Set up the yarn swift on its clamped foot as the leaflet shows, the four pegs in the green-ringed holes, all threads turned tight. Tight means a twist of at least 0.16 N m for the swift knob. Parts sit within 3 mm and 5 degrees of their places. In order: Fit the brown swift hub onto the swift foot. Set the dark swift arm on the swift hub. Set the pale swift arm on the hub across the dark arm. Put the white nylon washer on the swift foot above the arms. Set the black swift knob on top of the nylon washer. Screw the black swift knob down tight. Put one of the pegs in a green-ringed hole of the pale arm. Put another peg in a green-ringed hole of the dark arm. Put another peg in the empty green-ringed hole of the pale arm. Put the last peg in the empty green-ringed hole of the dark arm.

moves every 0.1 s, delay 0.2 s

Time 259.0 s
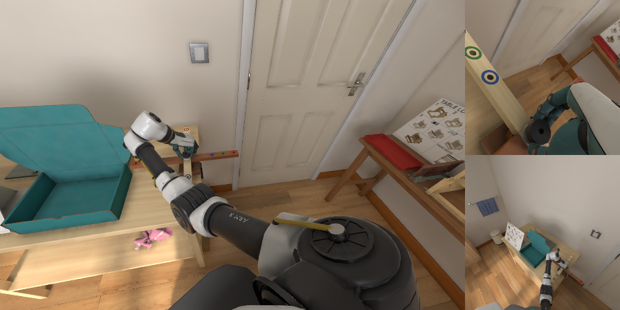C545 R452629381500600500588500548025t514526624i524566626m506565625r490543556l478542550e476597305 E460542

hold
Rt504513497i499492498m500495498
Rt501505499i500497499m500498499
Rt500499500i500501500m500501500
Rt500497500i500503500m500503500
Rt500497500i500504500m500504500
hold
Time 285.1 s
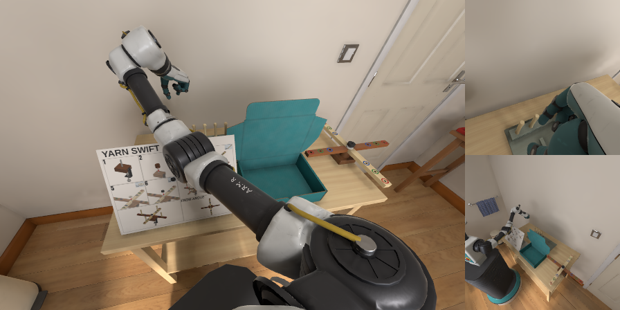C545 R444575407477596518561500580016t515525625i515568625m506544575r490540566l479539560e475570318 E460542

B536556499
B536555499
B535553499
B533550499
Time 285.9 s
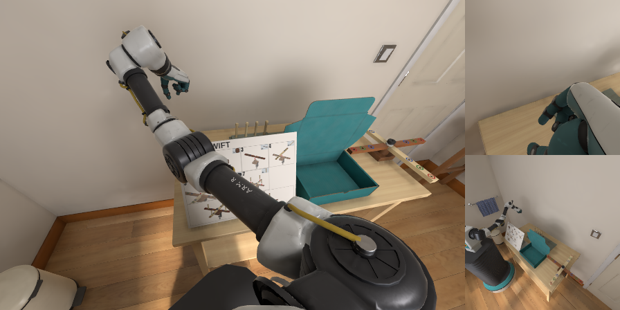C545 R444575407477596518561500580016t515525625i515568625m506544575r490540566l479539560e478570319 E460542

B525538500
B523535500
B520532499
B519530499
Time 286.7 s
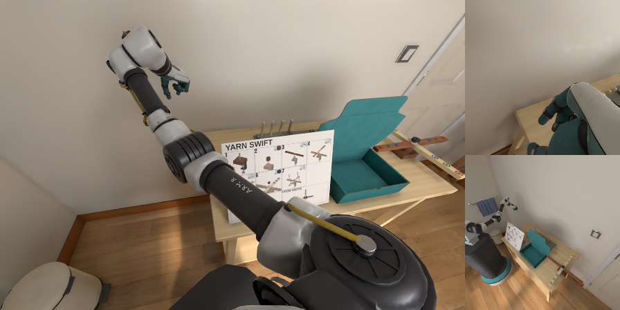C545 R444575407477596518561500580016t515525625i515568625m506544575r490540566l479539560e477570319 E460542

B508513499
B506509500
B504505500
hold
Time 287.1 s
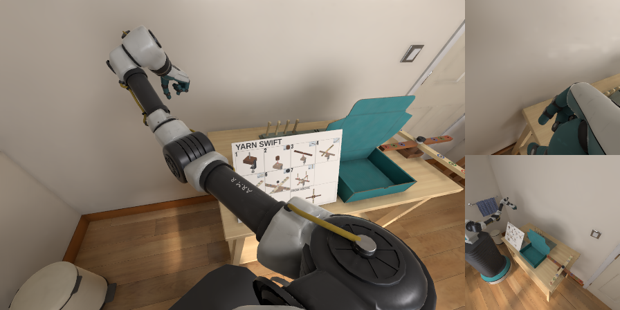C545 R444575407477596518561500579016t515525625i515568625m506544575r490540566l479539560e476570319 E460542

hold
hold
hold
hold
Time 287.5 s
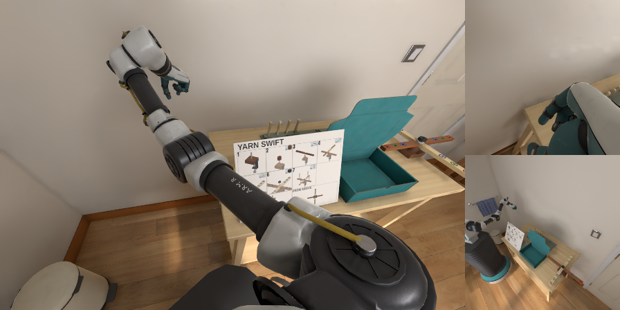C545 R444575407477596518561500579016t515525625i515568625m506544575r490540566l479539560e475570318 E460542

hold
hold
hold
hold
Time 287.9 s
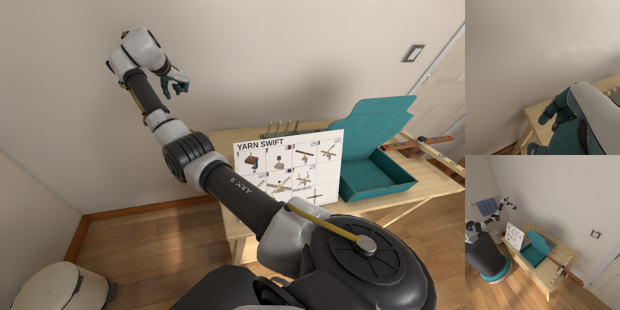C545 R444575407477596518561500580016t515525625i515568625m506544575r490540566l479539560e475570318 E460542

B503502495
B507507487
B513512478
B519516470
B524520461
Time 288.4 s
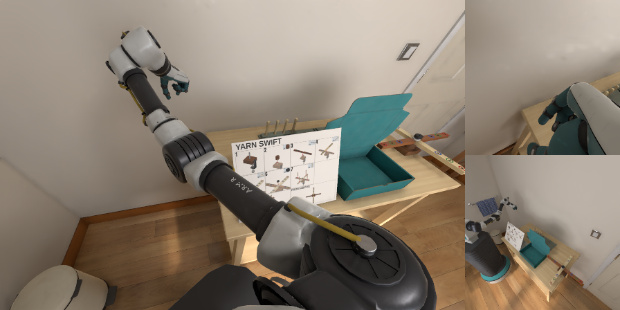C545 R443575407477596518561500579016t515525625i515568625m506544575r490540566l479539560e473570318 E460542

B528524453
B533527446
B538530439
B541533434
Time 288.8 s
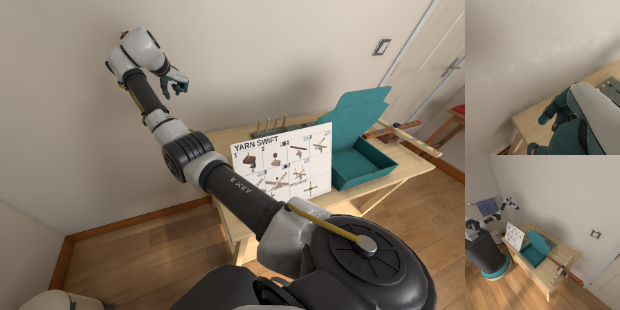C545 R443574407477596518561500580016t515525625i515568625m506544575r490540566l479539560e474570319 E460542

B544535429
B547537424
B548538422
B549538421
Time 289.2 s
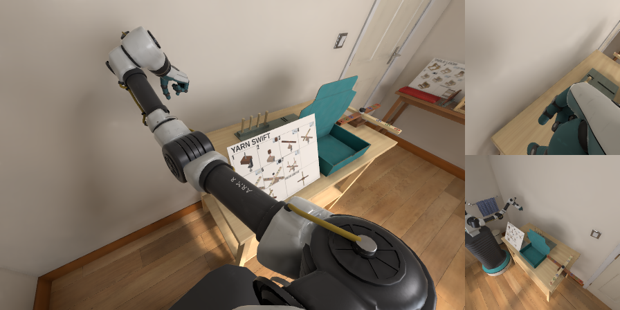C545 R443575407477596518561500580016t515525625i515568625m506544575r490540566l479539560e474570319 E460542

B550538421
B550538421
B548538422
B547537423
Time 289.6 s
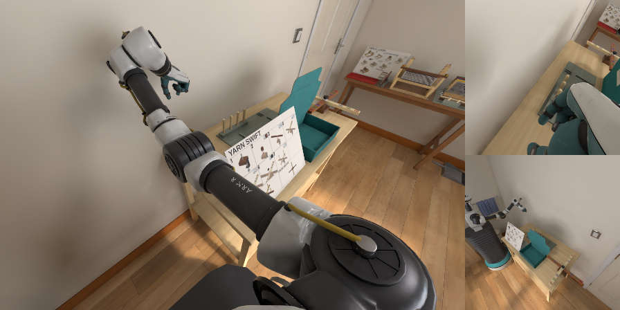C545 R444575407477596518561500580016t515525625i515568625m506544575r490540566l479539560e475570319 E460542

B545535428
B542533432
B538531439
B534528444
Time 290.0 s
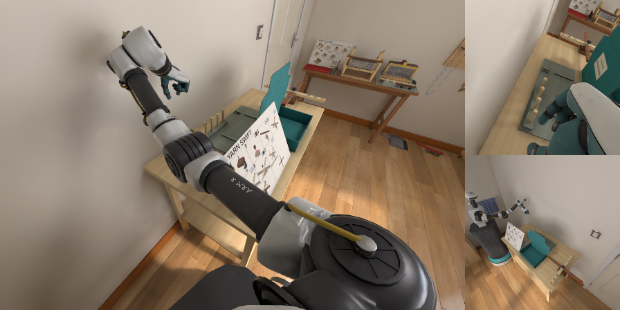C545 R444575407477596518561500580016t515525625i515568625m506544575r490540566l479539560e476570319 E460542

B529524451
B525521458
B520517467
B514512477
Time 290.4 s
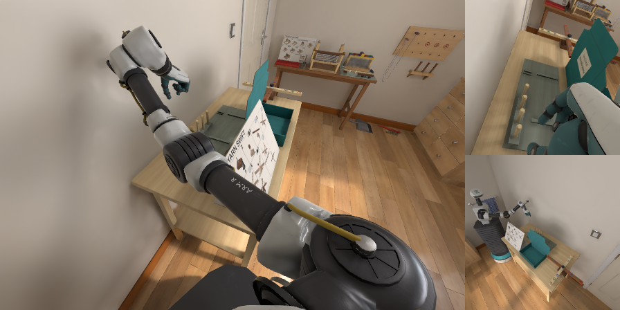C545 R444575407477596518561500580016t515525625i515568625m506544575r490540566l479539560e476570318 E460542

B509507486
B504503494
hold
hold
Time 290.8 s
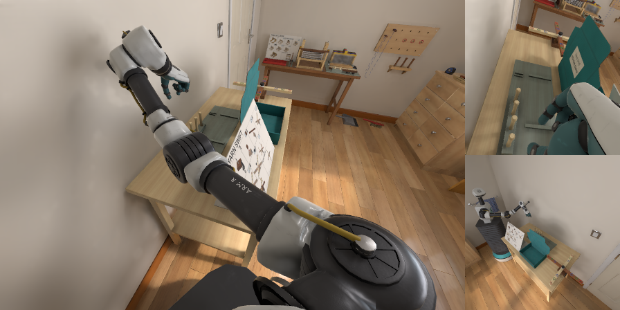C545 R444575407477596518561500580016t515525625i515568625m506544575r490540566l479539560e476570318 E460542

hold
hold
hold
hold
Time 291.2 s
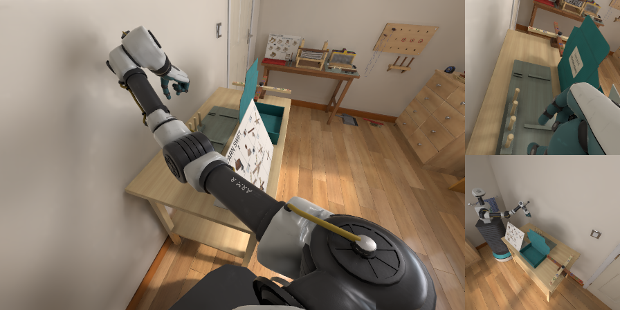C545 R444575407477596518561500580016t515525625i515568625m506544575r490540566l479539560e475570318 E460542

hold
hold
R499513495503500504500
R499529492506500508500
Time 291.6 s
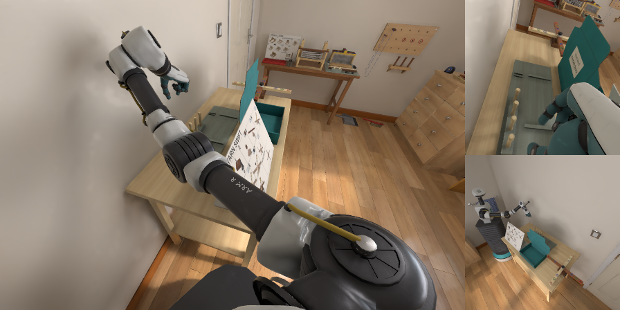C545 R444575407477596518561500580016t515525625i515568625m506544575r490540566l479539560e475570318 E460542

R500546490509500511500
R504550492510500513500
R508555495510500514500
R512554499510500514500
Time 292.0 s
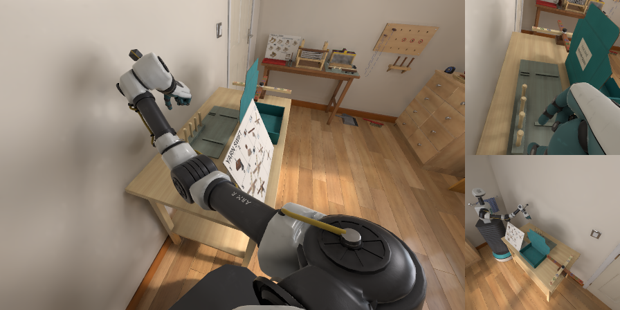C545 R443590405464589528561500579016t515525625i515568625m506544575r490540566l479539560e479591312 E460542

R515554502510500513500
R517552506510500513500
R518552509511500514500
R518550512511501514500
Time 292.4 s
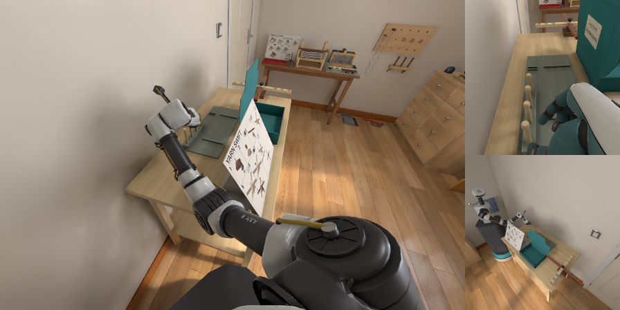C545 R448613406448576539561500580016t515525625i515568625m506544575r490540566l479539560e492612304 E460542

R515545512510501512500
R512536511508500510500
R507521506505500507500
R503506501502500503500
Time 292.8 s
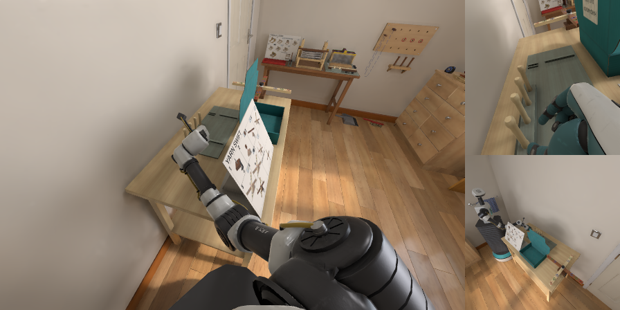C545 R454631412437560549561500579016t515525625i515568625m506544575r490540566l479539560e505622299 E460542

hold
hold
hold
hold
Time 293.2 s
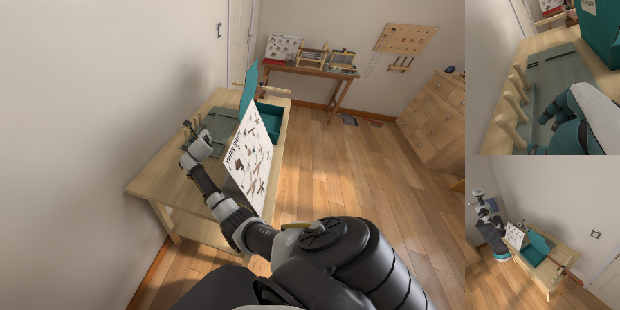C545 R455633412435558550561500579016t515525625i515568625m506544575r490540566l479539560e507622299 E460542

hold
R500497500
hold
R500498500
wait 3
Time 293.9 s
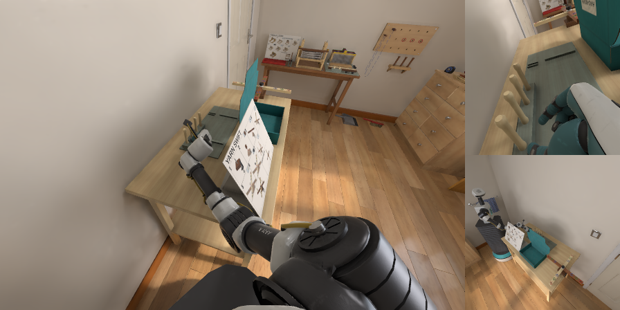C545 R455633413435558550561500579016t515525625i515568625m506544575r490540566l479539560e507622299 E460542

R492504504
R485509510
R478513514
R478511515501500501500
R482507512
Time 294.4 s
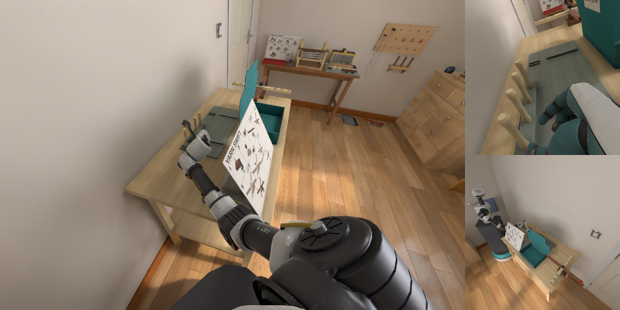C545 R451636416435558550561500579016t515525625i515568625m506544575r490540566l479539560e502618302 E460542

R488502508
R494499503
hold
R500498499
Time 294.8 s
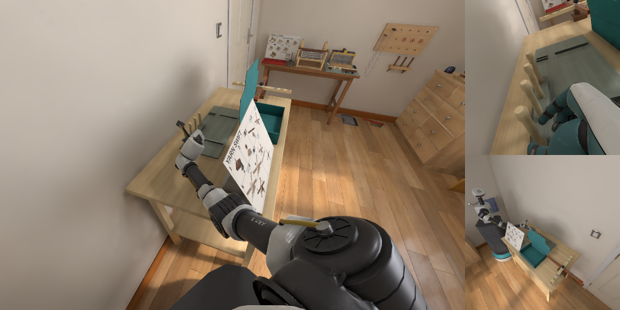C545 R444639421435557550561500579016t515525625i515568625m506544575r490540566l479539560e498613306 E460542

Rt500507500i500496501
Rt500511500i501490501
Rt500505499i500497499
Rt501510498i501491497m500500498r500500498l500500498
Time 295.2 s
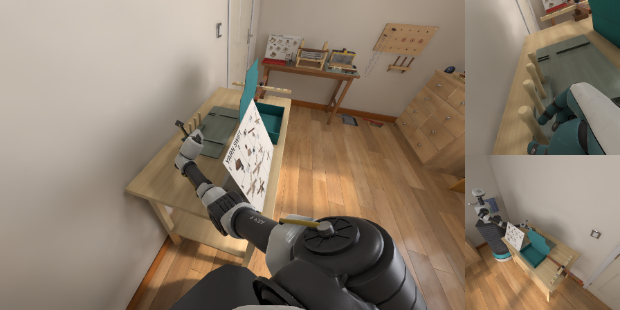C545 R444639421435557550561500579008t515531625i515564626m506544574r490540566l479539560e497613307 E460542

Rt500501499i500496499m500500499r500499500l501500500
Rt500506499i501491499m500500499r500500499l500500499
Rt501511497i502487497m500500497r500500497l500500498
Rt501514495i502486495l501500497
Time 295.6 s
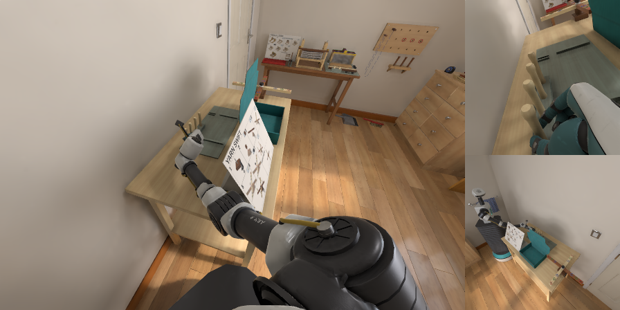C545 R444639421435557550561500579003t515534624i516559625m506544573r490540565l479539559e497613307 E460542

Rt501515495i502486495m500500497r500500497l501501497
Rm500500497r500500497
Rm500500497l500500498
Rt502514495m500500497r500500497l500500498
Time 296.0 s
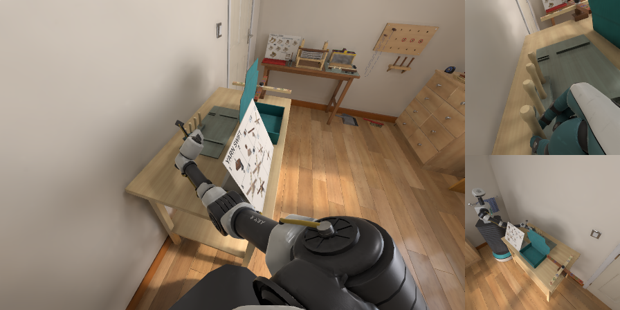C545 R444639421435557550561500579001t515535624i516558625m506544569r490540561l479540555e498613307 E460542

hold
Rm500500497r500501497l500501498
hold
R500498498
Rt502514496m500501497r499501499l500501499
hold
R500498498
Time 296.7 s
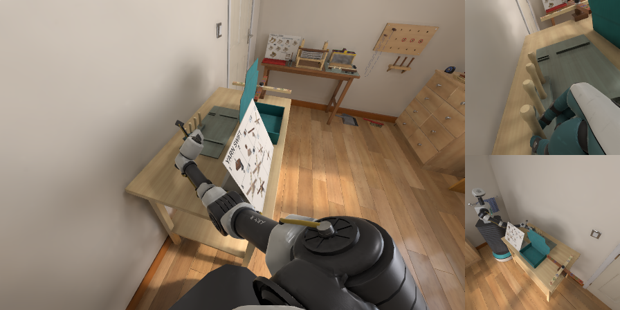C545 R444639421435557550561500579002t515535624i516558625m506545564r490541557l478541552e498613306 E460542

Rr500502499
hold
hold
R500490498
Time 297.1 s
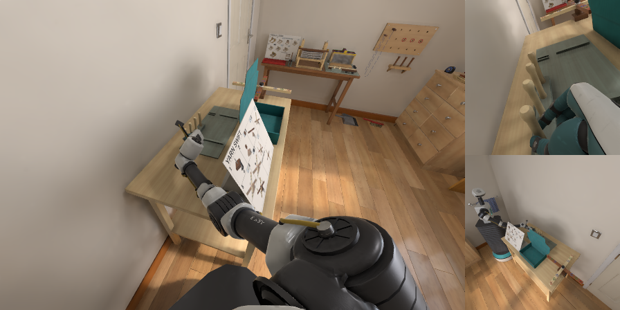C545 R444639421435557550561500579002t515535624i516558625m506545562r490543556l478542551e498613306 E460542

R499480498
R495465497500501500500
R491455495500503500500
R487447493500505500500
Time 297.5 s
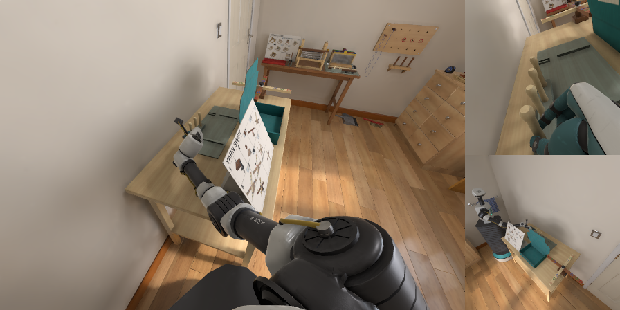C545 R444634421435557550561500579002t515535624i516558625m506545562r490543556l478542551e497613306 E460542

R486444492500505500500
R485443491500505500500
R487443491500505500500
R489441492501505500500
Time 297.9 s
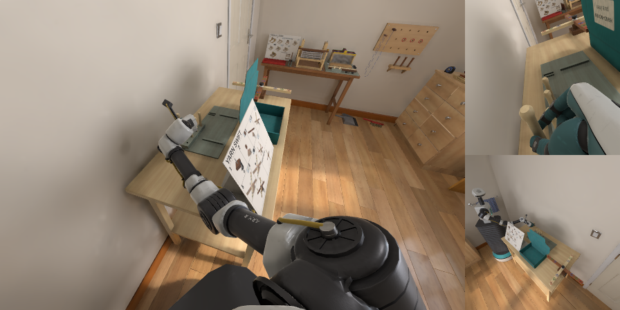C545 R438611418439557555566500575002t515535624i516558625m506545562r490543556l478542551e489608307 E460542

R491442493501504500500
R493441494500504500500
R495441495500504500500
R496441497500503500500
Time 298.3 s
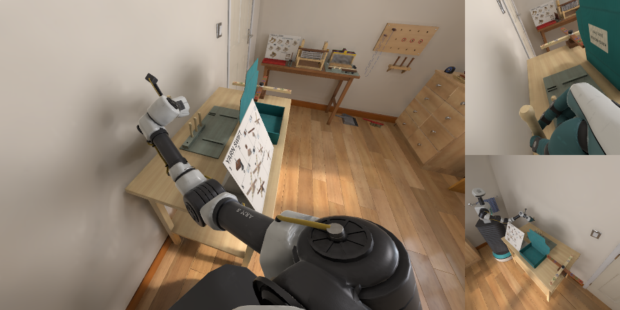C545 R435588416442557559571500570002t515535624i516558625m506545562r490543556l478542551e481598309 E460542

R497442499500502500500
R499441501500502500500
R500441502
R500441503500502500500
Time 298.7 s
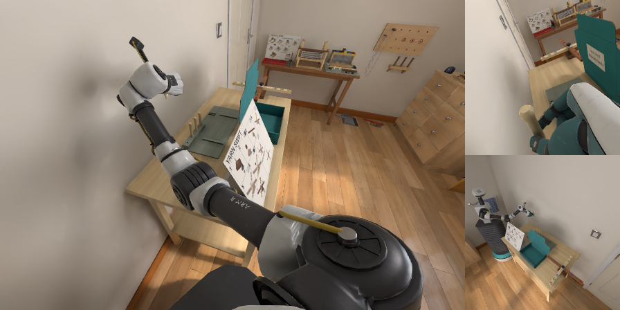C545 R434566416444557561574500568002t515535624i516558625m506545562r490543556l478542551e476585313 E460542

R500442504
R501448504
R501457503501501500500
R501475501
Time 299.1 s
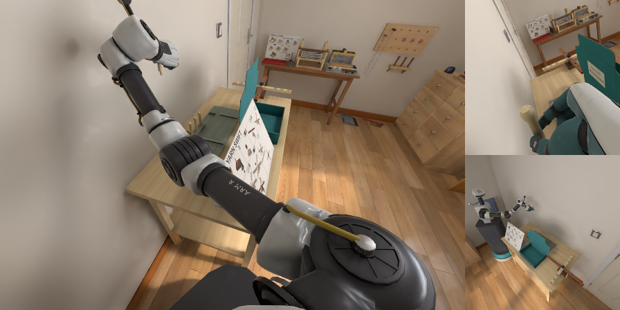C545 R434543418445557561575500566002t515535624i516558625m506545562r490543556l478542551e473566318 E460542

R500488499
hold
hold
hold
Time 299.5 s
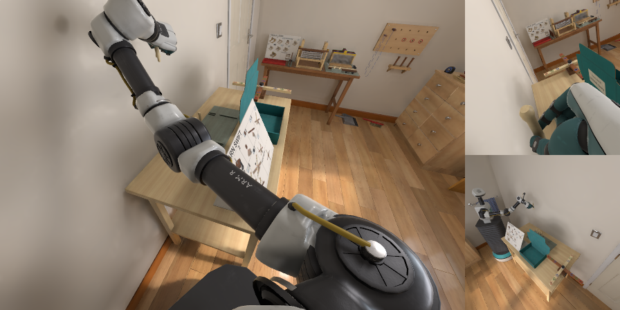C545 R434537419446556562575500566002t515535624i516558625m506545562r490543556l478542551e473561318 E460542

hold
hold
R500499497
hold
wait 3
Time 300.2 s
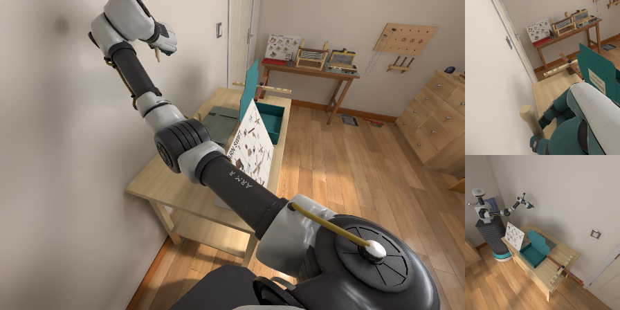C545 R434537419446556562575500566002t515535624i516558625m506545562r490543556l478542551e473561318 E460542

B498498502
B495494505
B491488510
B487484514
B483480517
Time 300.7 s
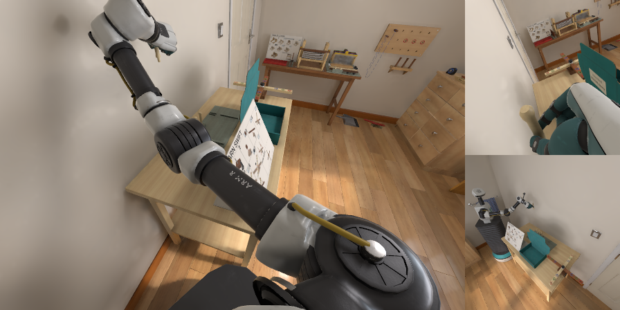C545 R434537419446556562575500566002t515535624i516558625m506545562r490543556l478542551e474561319 E460542

R501498498 B480476520
B477471523
B475468526
B473465529
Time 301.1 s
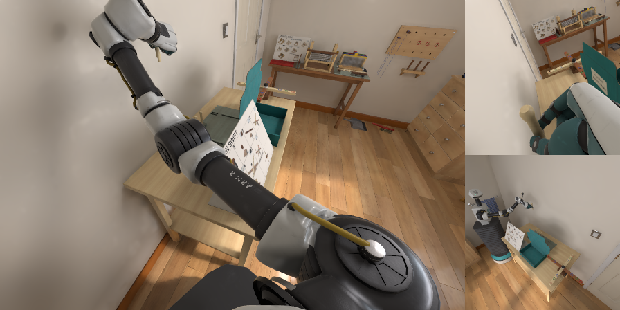C545 R434537419446556562575500566002t515535624i516558625m506545562r490543556l478542551e474561319 E460542

B471463531
B468461533
B468460533
B468459534
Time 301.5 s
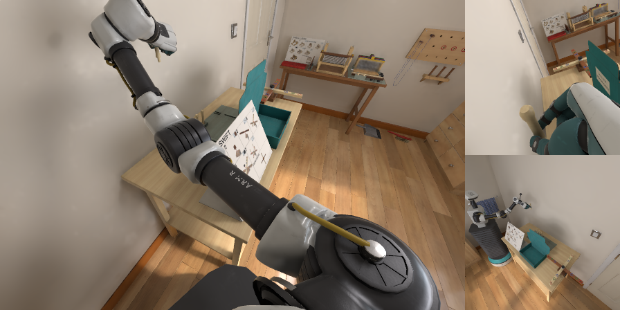C545 R434538419446556562575500566002t515535624i516558625m506545562r490543556l478542551e473561318 E460542

B467458535
B467459534
B468459533
B470461532
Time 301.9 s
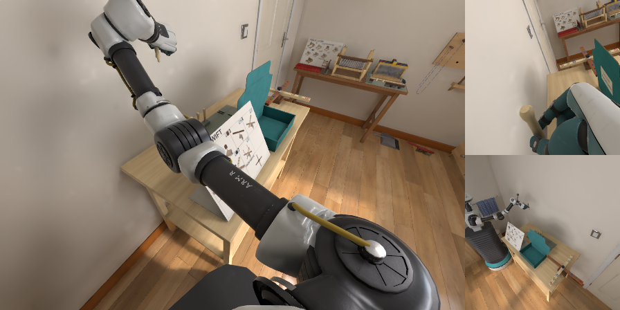C545 R434537419446556562575500566002t515535624i516558625m506545562r490543556l478542551e473561318 E460542

B471463531
B472465529
B475468526
B478472523
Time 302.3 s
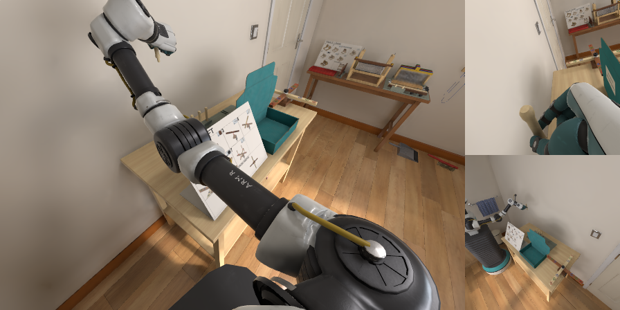C545 R433538419446556562575500566002t515535624i516558625m506545562r490543556l478542551e473561318 E460542

B480475521
B484480517
B487484513
B490489510
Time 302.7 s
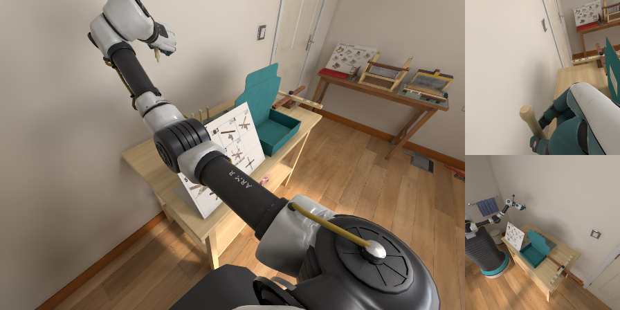C545 R433537419446556562575500566002t515535624i516558625m506545562r490543556l478542551e472561318 E460542

B494494506
B498497502
Rt503514496 B501497500
B501493500
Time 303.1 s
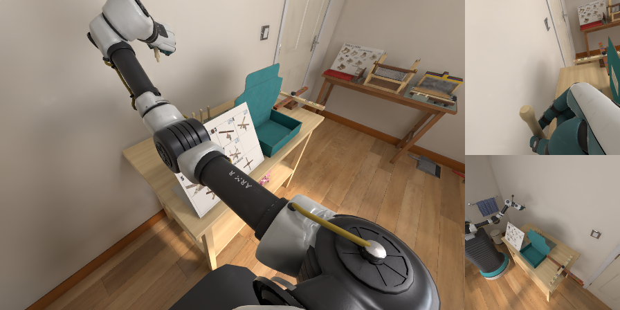C545 R433537419446556562575500566002t515535624i516558625m506545562r490543556l478542551e472561318 E460542

B501488501
Rt502513496 B501483501
B501478501
Rt501512496i502487495 B501473501
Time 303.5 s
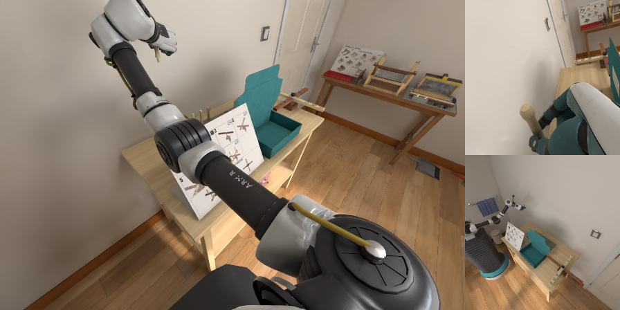C545 R434537419446556562575500566002t516535624i516558625m506545562r490543556l478542551e474561319 E460542

B501469501
B501466501
Rt501513495 B502462502
Rt501514495i502487495 B502457502
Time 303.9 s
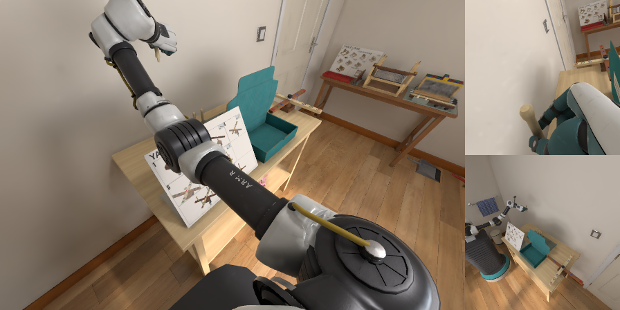C545 R434538419446556562575500566002t516534625i516557625m506545562r490543556l478542551e473561319 E460542

B502454502
Ri502486495 B502451502
B503448502
B503445502
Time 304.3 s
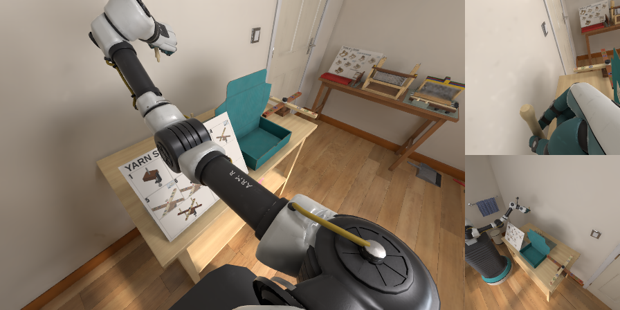C545 R434537419446556562575500566002t516534624i516557625m506545562r490543556l478542551e473561319 E460542

B503442503
B503441503
B503439502
B502437502
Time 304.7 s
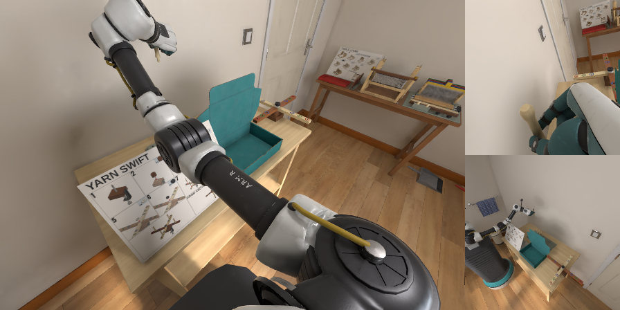C545 R434537419446556562575500566002t516534624i516557625m506545562r490543556l478542551e473561318 E460542

B503436503
B503435503
B503435503
B503434503
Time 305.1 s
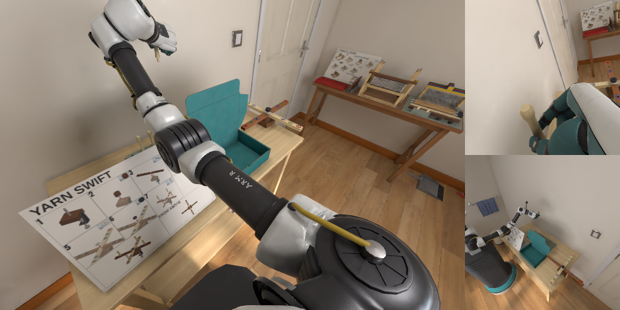C545 R434537419446556562575500566002t516534624i516557625m506545562r490543556l478542551e473561318 E460542

B503435503
B503436503
B503438502
B503439502
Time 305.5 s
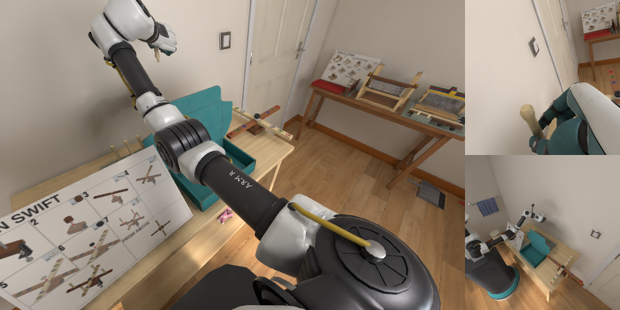C545 R434537419446556562575500566002t516534624i516557625m506545562r490543556l478542551e473561318 E460542

B503440503
B503441503
B502444502
B502448502
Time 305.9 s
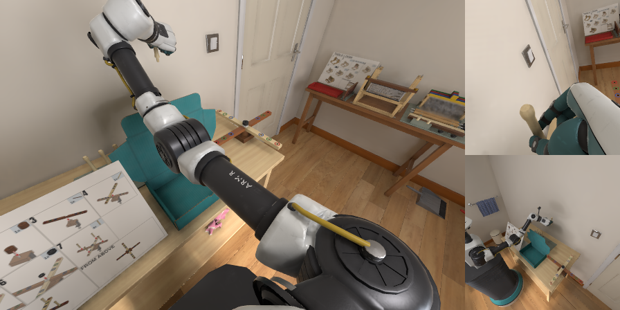C545 R433537419446556562575500566002t516534624i516557625m506545562r490543556l478542551e473561318 E460542

B502451502
B502453502
B502457502
B502460502
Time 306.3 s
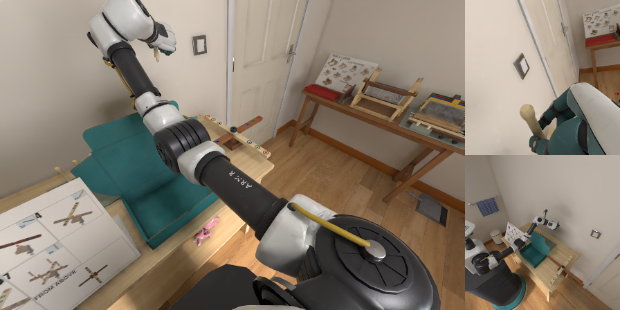C545 R433537419446556562575500566002t516534624i516557625m506545562r490543556l478542551e470561316 E460542

B502465502
B502468501
B501473501
B501478501
